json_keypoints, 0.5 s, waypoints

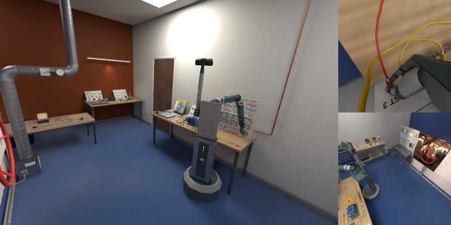R 455 -428 871, 25 -79 -56, 12 60 -79, 3, tips 16 34 124, 17 60 125, 7 43 67. Base. Camera -1796 -439 1711, 82 50 -28, 53 -85 5
{"arm": {"points": [424.7, -334.1, 938.9, 453.9, -435.3, 880.3, 456.6, -421.4, 862.1], "thumb": [15.8, 33.7, 124.1], "index": [17.3, 60.2, 125.2], "middle": [6.7, 43.2, 66.5]}, "base": [0.0, 0.0, 0.000]}

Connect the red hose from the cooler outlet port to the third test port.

{"arm": {"points": [401.6, -327.8, 928.7, 431.8, -433.5, 878.2, 436.3, -416.3, 854.0], "thumb": [14.8, 28.7, 124.1], "index": [14.8, 63.6, 125.2], "middle": [5.6, 43.6, 77.4]}}
